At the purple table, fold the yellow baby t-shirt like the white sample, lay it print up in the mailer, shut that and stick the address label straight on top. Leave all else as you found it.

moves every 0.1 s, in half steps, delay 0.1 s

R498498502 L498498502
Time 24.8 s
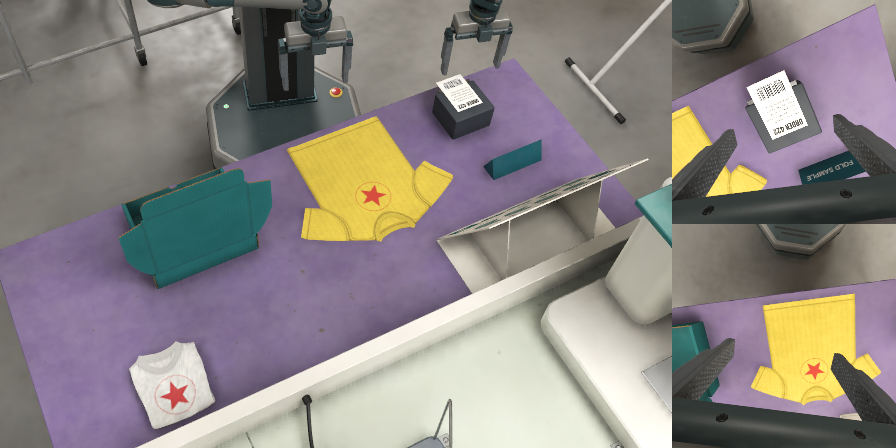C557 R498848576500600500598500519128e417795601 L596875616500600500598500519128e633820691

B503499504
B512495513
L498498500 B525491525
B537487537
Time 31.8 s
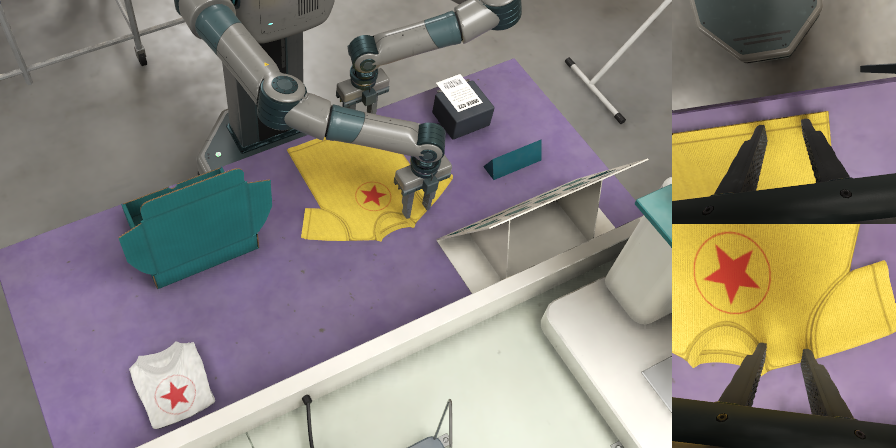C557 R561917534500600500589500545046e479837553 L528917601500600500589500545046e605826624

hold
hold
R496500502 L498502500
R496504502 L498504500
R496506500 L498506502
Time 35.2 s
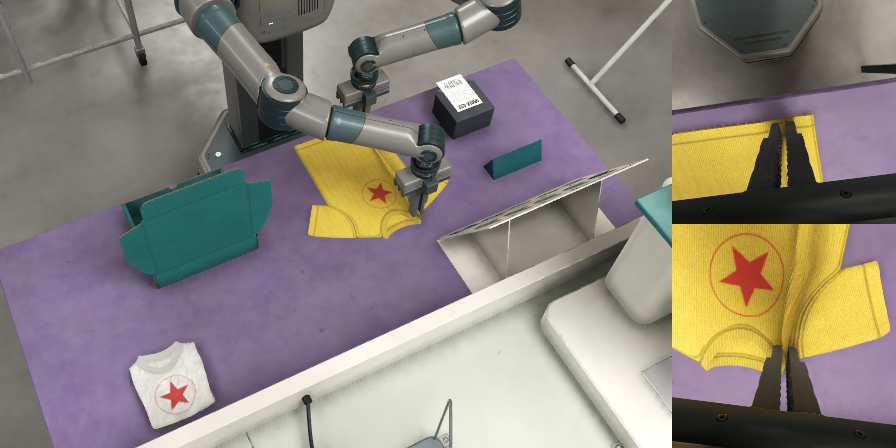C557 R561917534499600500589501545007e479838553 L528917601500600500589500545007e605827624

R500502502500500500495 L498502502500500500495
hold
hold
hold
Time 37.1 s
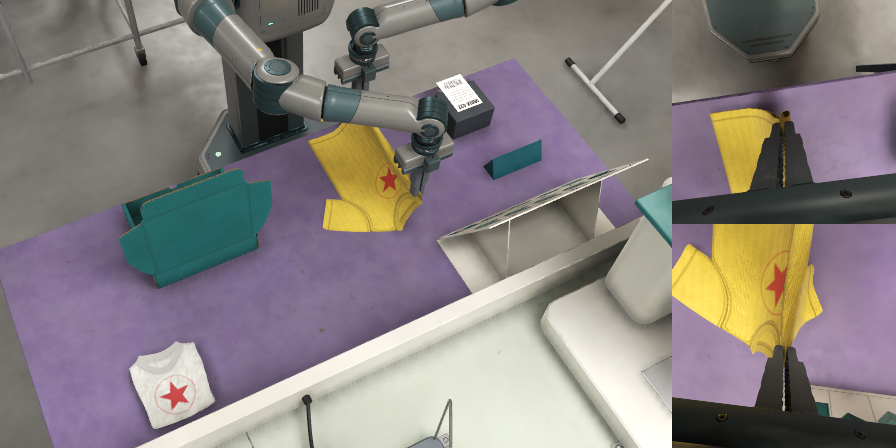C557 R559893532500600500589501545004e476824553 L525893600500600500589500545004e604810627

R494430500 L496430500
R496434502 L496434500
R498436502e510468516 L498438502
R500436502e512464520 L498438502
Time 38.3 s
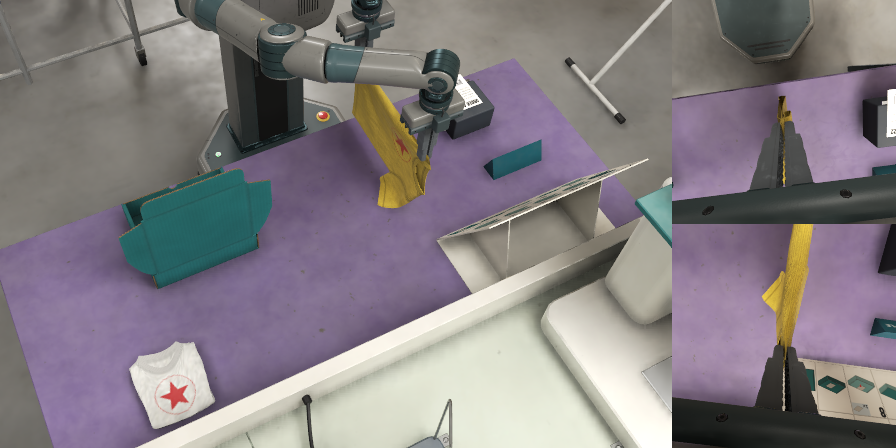C557 R560859533499600500589501545004e481806561 L526859600500600500589500545004e602791637

R500450504 L502450504
R500458504 L500458504e498482512
R500464504 L500464502e498484510
R498474504 L500474502e498490506
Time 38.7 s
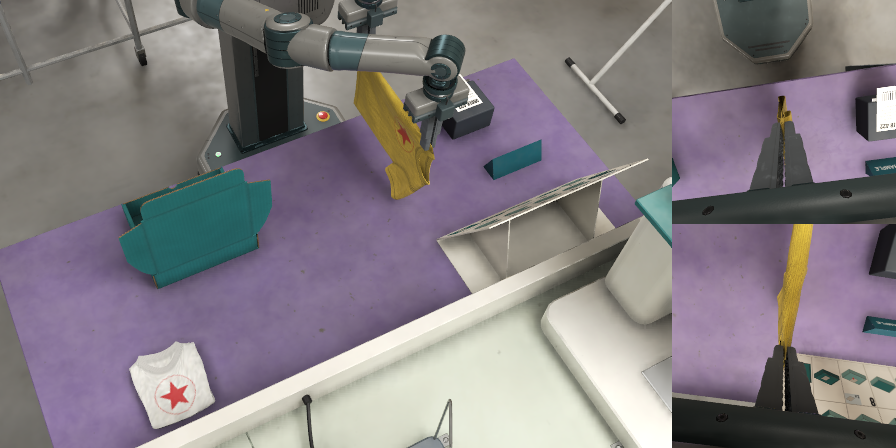C557 R561850533499600500589501545004e484802565 L527850601500600500589500545004e602788639

R498482502 L500482502e500496504
hold
hold
hold
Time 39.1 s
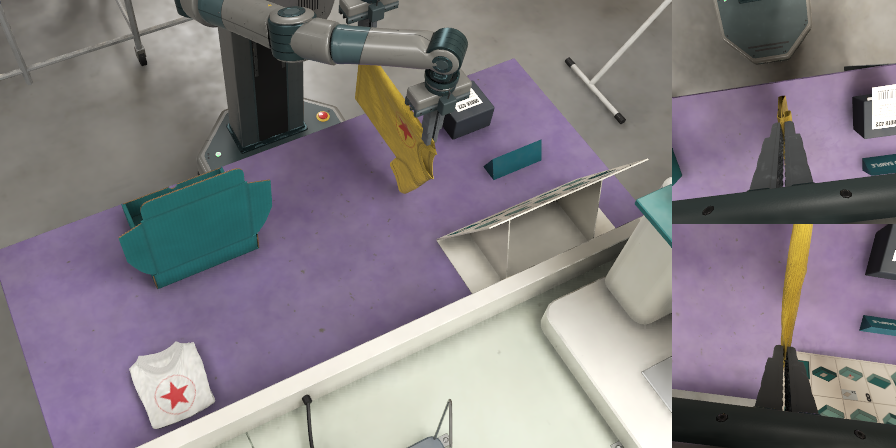C557 R561847533499600500589501545004e486801568 L527847601500600500589500545004e601785640

hold
hold
L496498502
R494498502
hold
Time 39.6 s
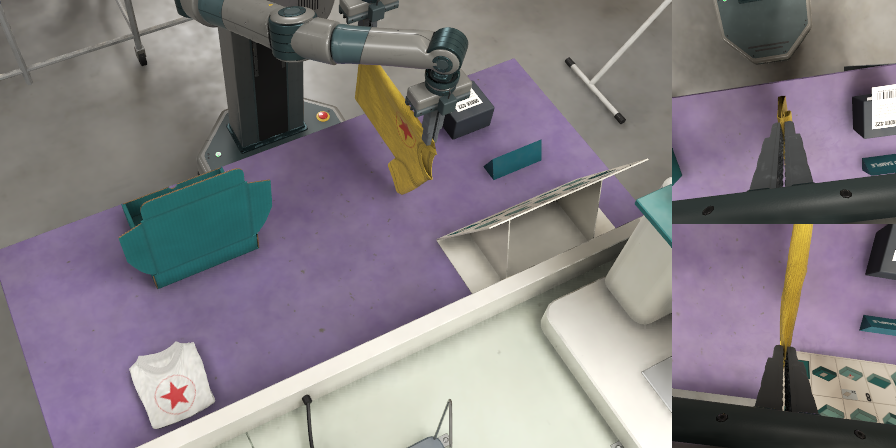C557 R561847533499600500589501545004e486801568 L527847601500600500589500545004e601785640

hold
hold
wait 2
R494502502 L494502500
R492504500 L492504500
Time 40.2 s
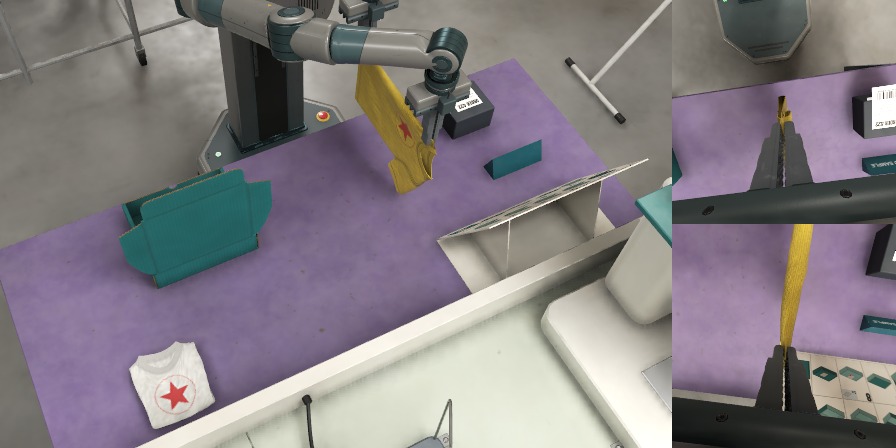C557 R561847533499600500589501545004e486801567 L527847601500600500589500545004e601785640

R488510498 L490510498
R486514496 L488514496
R484518496 L484518494
R482520494 L482520492
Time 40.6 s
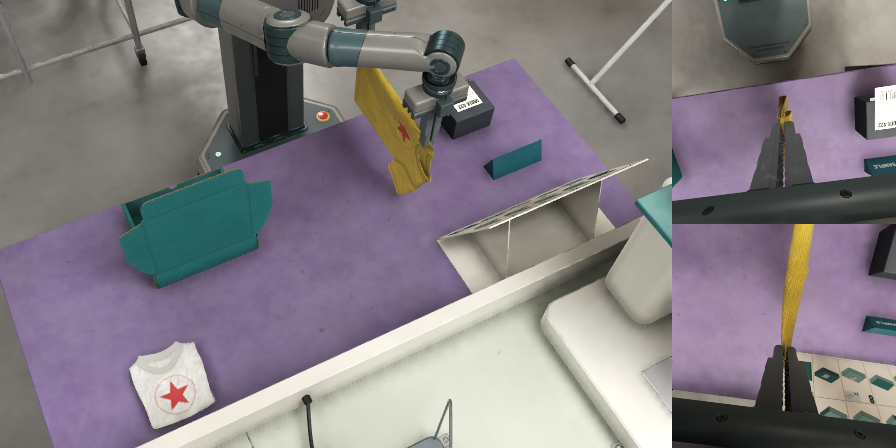C557 R560849533499600499589501545004e484801566 L526849600500600500589500545004e601786639

R478522495 L480522492
R476522493 L478522493
R472524491 L474524491
R470526489 L470528487
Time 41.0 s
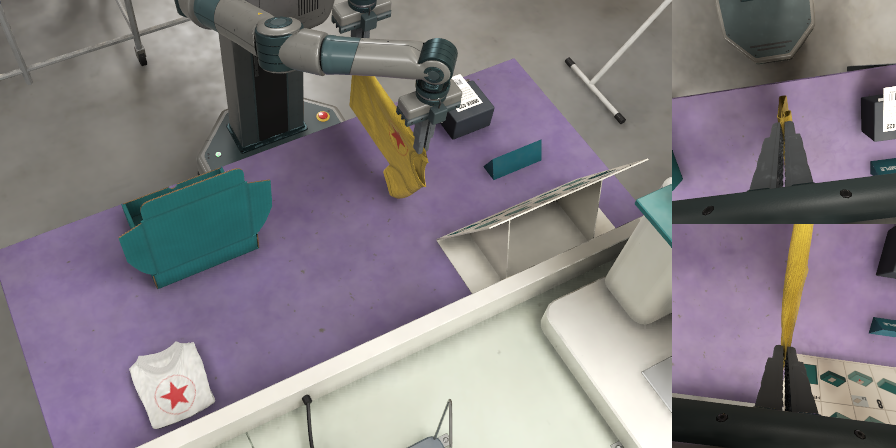C557 R556853531499600499589501545004e479802561 L523853599500600500589500545004e599787636

R466530485 L466530485e477510469
R462532483 L462532483e475510467
R460534483 L460534483e473512465
R458534483 L458536481e471516461
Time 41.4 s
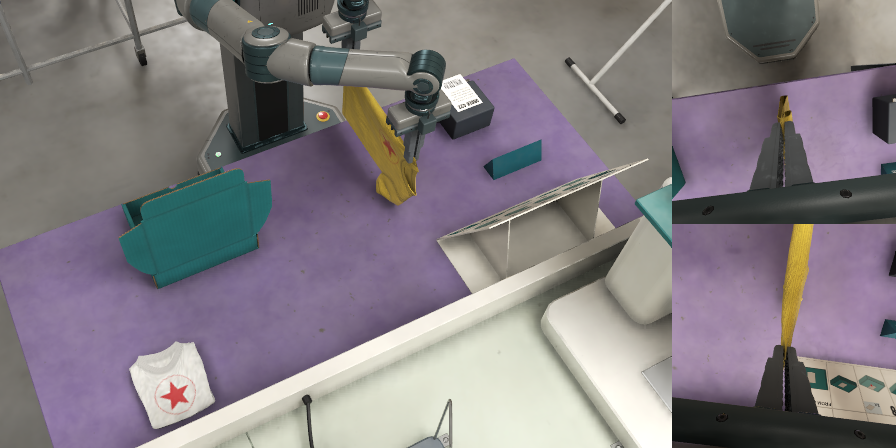C557 R551858529499600499589501545004e472805556 L517858596500600500589500545004e595789631

R458534483 L460536481
R460534481 L460534481
R460534481 L462532483
R462532483 L462532485
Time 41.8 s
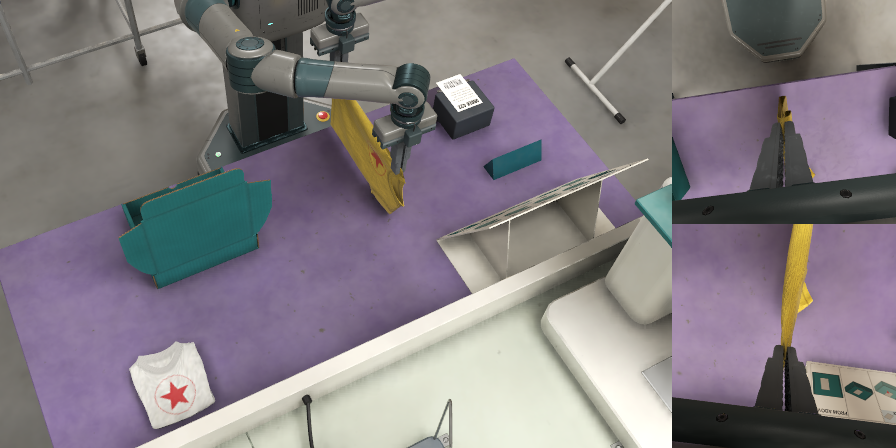C557 R544864525500600499589501545004e464807551 L511864593500600500589500545004e589791624

R464532485 L462532485
R464532485 L464532485
R462534485 L464534483
R460534483 L462536483
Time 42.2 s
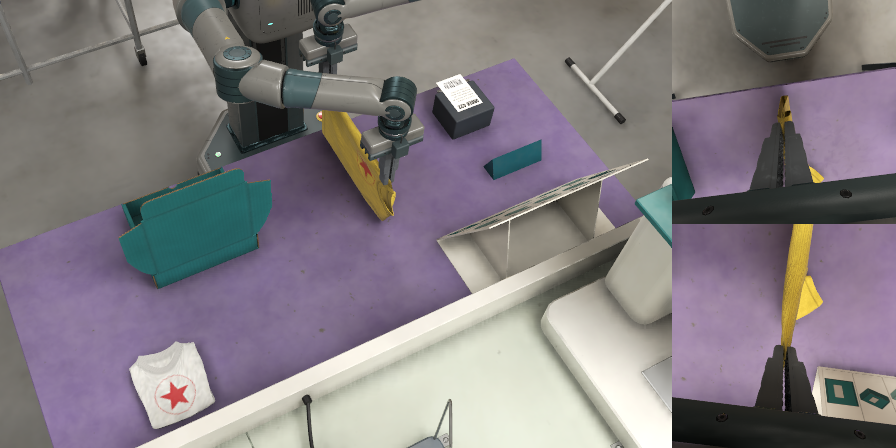C557 R538870522499600500589501545004e458810548 L504870590500600500589500545004e584793618

R460536483 L460538483e465520467
R460536483 L460536483e465518469
R462534483 L462534483e465518471
R464534483 L462534483
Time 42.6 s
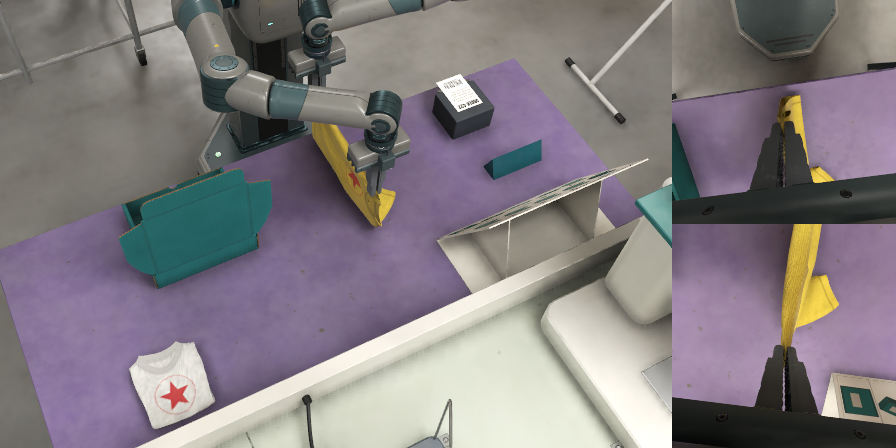C557 R531877519499600500589501545004e451814544 L498877586500600500589500545004e578796613

R466532485 L466532485
R468530487 L468530485
R472524489 L474526489
R476520491 L476522491
